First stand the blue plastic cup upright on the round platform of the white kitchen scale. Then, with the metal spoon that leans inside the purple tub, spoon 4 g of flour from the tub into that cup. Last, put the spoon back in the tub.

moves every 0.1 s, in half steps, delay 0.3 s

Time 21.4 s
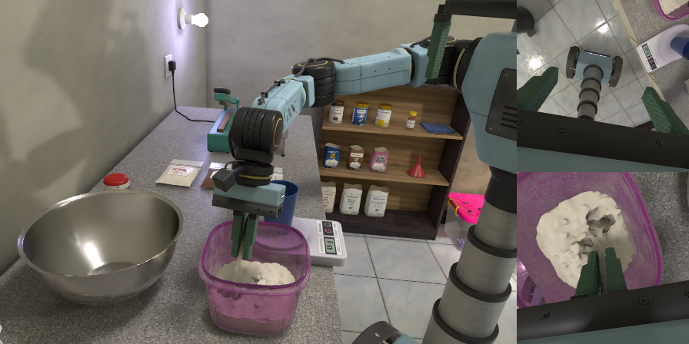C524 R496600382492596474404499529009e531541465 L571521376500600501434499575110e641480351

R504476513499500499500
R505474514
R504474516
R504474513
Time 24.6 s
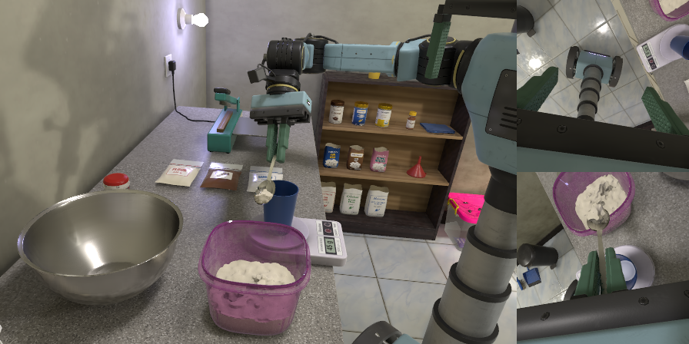C524 R511569422497581441412526540009e537532527 L571521376500600501434499575110e641480351

R518504554502510470500
R505518526502512468500
R496528507504514466500
R493526498504514466500
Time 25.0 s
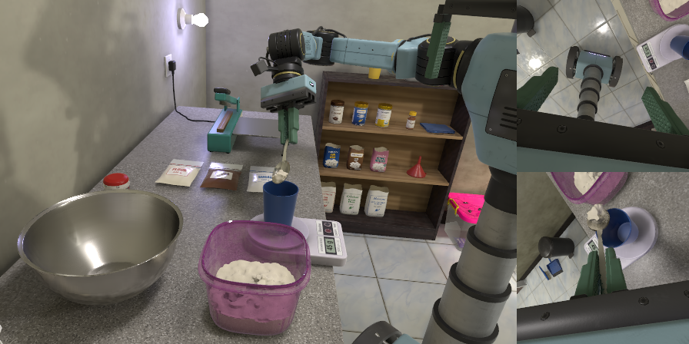C524 R518567439508581442423542547009e545529539 L571521377500600501434499575110e641480351

R493514498503514465500
R493502498503514465500
R492498497504514466500
R492496497504512466500e488500484
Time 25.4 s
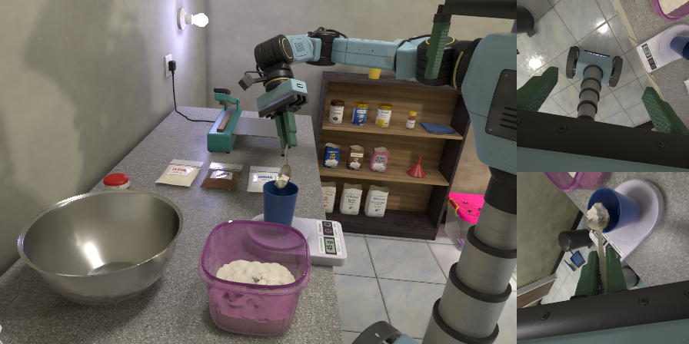C524 R518572441523578442441559555009e543531537 L571521377500600501434499575110e641480351

R492496497503514465500
R490498498502514468500
R492500500502512468500
R492500500503514465500
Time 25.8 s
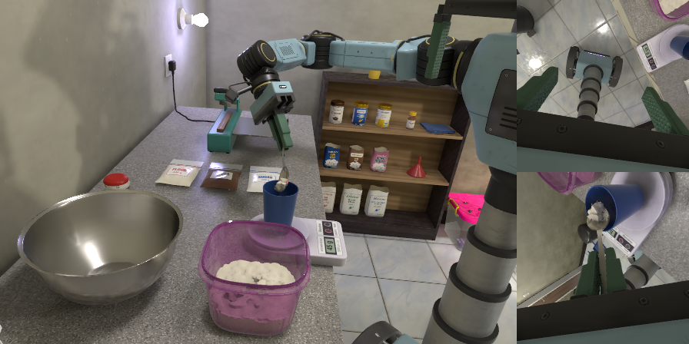C524 R516572440537571440465570562009e540532533 L571521376500600501434499575110e641480351

R490500498503514465500
R492500500504514466500
R492502500504514466500
R492502500502512468500
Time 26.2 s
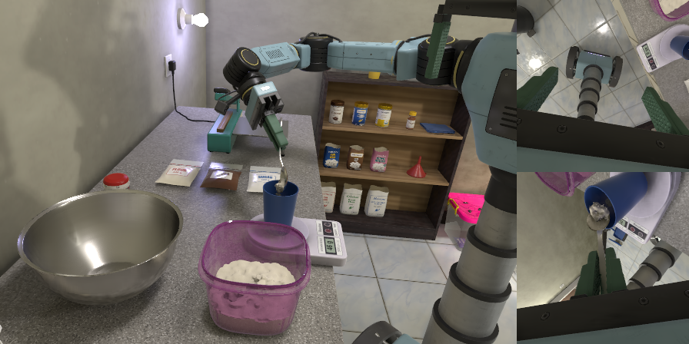C524 R514572440548561437492575565009e538534529 L571521376500600501434499575110e641480351

R493502498502510473500
R494502500502510479500
R497500500502506484500
R499500501500504489500
